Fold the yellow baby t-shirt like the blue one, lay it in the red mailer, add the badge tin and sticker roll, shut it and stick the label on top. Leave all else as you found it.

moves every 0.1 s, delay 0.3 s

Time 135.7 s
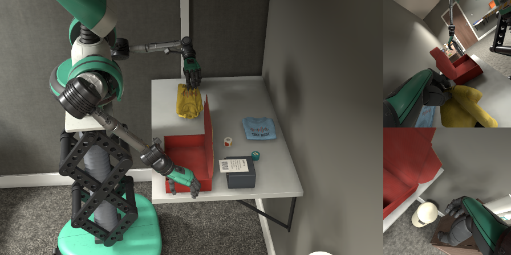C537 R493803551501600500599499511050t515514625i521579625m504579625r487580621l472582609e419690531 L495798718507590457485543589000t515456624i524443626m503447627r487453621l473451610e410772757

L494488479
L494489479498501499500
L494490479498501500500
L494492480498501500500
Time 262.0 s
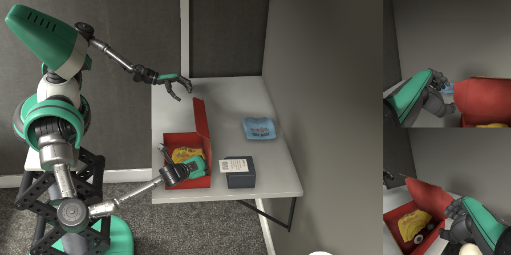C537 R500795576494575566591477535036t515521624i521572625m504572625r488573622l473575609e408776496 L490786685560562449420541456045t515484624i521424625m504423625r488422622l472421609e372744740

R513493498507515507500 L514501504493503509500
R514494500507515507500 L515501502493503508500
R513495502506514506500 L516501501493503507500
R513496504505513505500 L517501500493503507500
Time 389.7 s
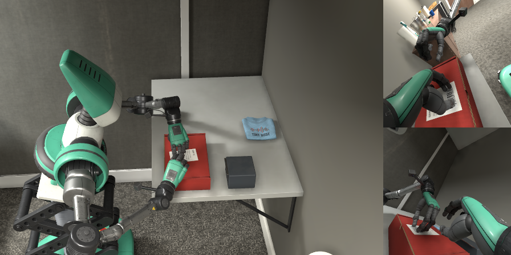C537 R486810598525542587528411535022t516528624i524565625m506565625r490541566l478539560e415796486 L482824626500600501468499595024t515473624i524434625m506434625r490460566l479461560e441820710

L500483502m500501500
hold
hold
hold
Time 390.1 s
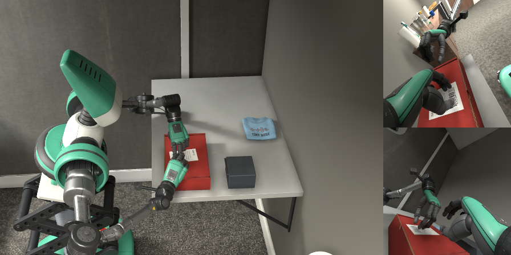C537 R486810598525542587528411535022t516528624i524565625m506565625r490541566l478539560e415796486 L482820626499600501468499595025t515473624i524433625m506432626r490460566l479461560e443818709

L499500500
L499493502499499499500t500507500i500494500m500494499
L499481507496496498500t500512500i500488500m500488499
L501473514494492497500t500516500i500484500m500484500
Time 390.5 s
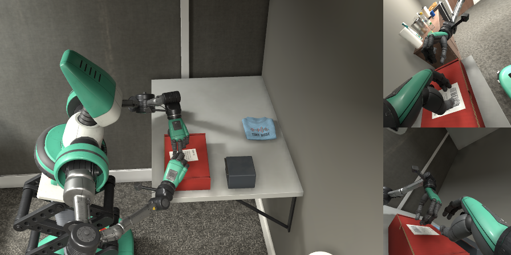C537 R486810598525542587528411535022t516528624i524565625m506565625r490541566l478539560e415796486 L482819626499600501468498595025t515473624i524433625m506433626r490460566l479461560e443817709

L502472521493490497500t500517500i500483500m500483500
L503474526493490497500t500518500i500483500m500483500
L503476531493490497500t500518500i500483500m500483500
L503479533493490497500t500517499i500485499m500483500
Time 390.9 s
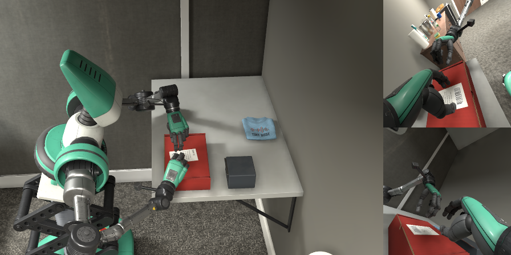C537 R486810598525542587528411535022t516528624i524565625m506565625r490541566l478539560e415796486 L482811630503600496461505592053t515487624i524418625m506419625r490460566l479461560e442816711

L503481534493490497500
L503483533494490497500i500496499
L502484532495489496500
L501486531496489496500
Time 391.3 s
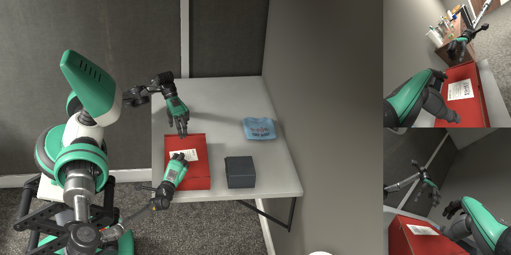C537 R486810598525542587528411535022t516528624i524565625m506565625r490541566l478539560e415796486 L484800644510598485448518583096t515511623i524395625m506395625r490460566l479461560e432815721

L501487531496489496500
L501487532497489496500
L500487533497488496500
L500488534496488496500
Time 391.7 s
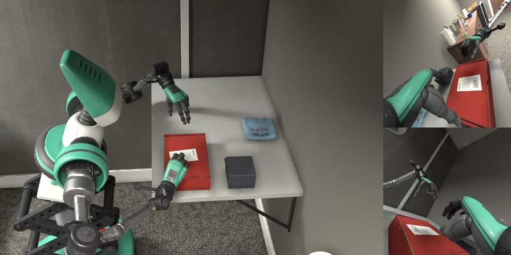C537 R486810598525542587528411535022t516528624i524565625m506565625r490541566l478539560e415796486 L484795655517597481438525574096t515512623i524394624m506394625r490460566l479461560e425814727

L500490534496489496500
L500491534497489496500
L499492534497489497500
L499494531497490497500
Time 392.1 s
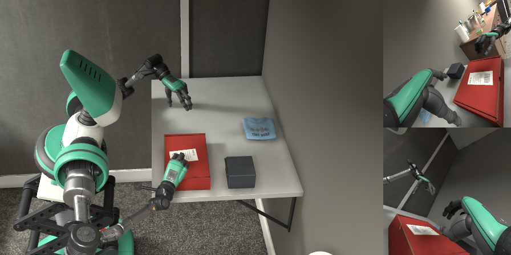C537 R486810598525542587528411535022t516528624i524565625m506565625r490541566l478539560e415796486 L485790669526594479429533562096t515512623i524394624m506394625r490460566l479461560e414813733

L499496527498492497500
L499498521499493498500
L499498516499495499500
L500499510499497499500
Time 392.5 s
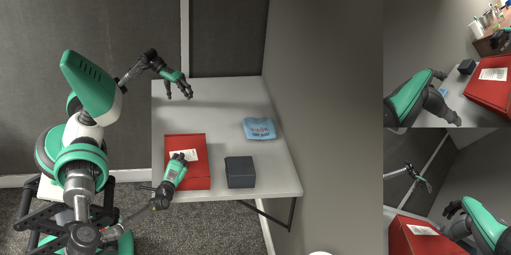C537 R486810598525542587528411535022t516528624i524565625m506565625r490541566l478539560e415796486 L485787682534592479423540549096t515512623i524394624m506394625r490460566l479461560e404814735

hold
L500500501
hold
hold
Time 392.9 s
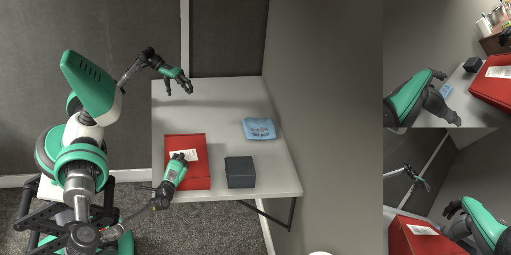C537 R486810598525542587528411535022t516528624i524565625m506565625r490541566l478539560e415796486 L485786688537591479421542544096t515512623i524394624m506394625r490460566l479461560e402818734

R502495499499501500500t499494500i500506500m500506500
R504491497498503499500t499489500i500512500m500512500
R507484495497504499500t500484500i500516500m500516500
R510480493497505499500t500483500i500517500m500517500
R512476492497507499500t500482500i500517500m500517500
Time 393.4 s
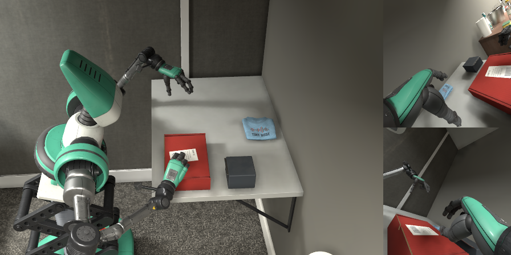C537 R487809598525543587529411536029t515525624i524569625m506569625r490541566l478539560e415796486 L484786688537591480421542544096t515512623i524394624m506394625r490460566l479461560e402818734

R513475491496508499500t500482500i500517500m500517500
R514475490495508499500t500483499i500513500m500517500
R516476488495507499500t500488498i500508499m500513499
R516476487496507499500i500507499
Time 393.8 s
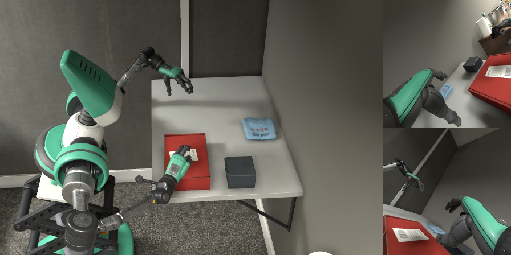C537 R491801595533546582531412537073t515503625i524591626m506591626r490541566l478539560e415783486 L485786688537591480421542544096t515512623i524394624m506394625r490460566l479461560e402818734

R517477487496508499500
R517478486496508499500m500501500
R517478485496508499500
R518479484496508499500
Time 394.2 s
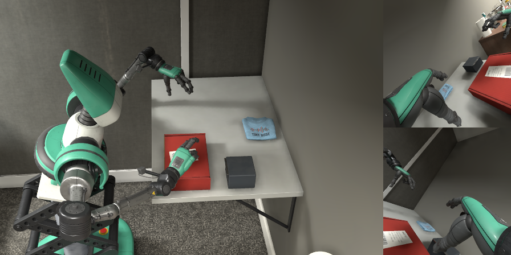C537 R498791590542551575533414540096t515489623i524604624m506606625r490541566l478539560e412772487 L485786688537591480421542544096t515512623i524394624m506394625r490460566l479461560e402818734

R518480485496507499500
R517482485496507499500
R515484486496506499500
R512487488497505499500
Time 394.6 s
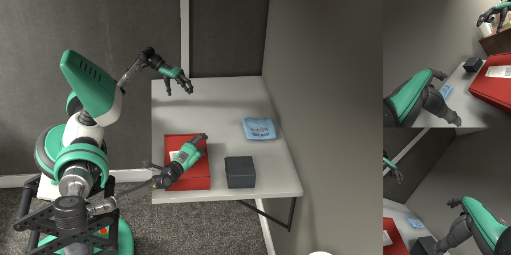C537 R506782583551555566537417541096t515488623i524606624m506607625r490541566l478539560e409766489 L484786688537591480421542544096t515512623i524394624m506394625r490460566l479461560e402818734

R509491491498504499500
hold
hold
hold
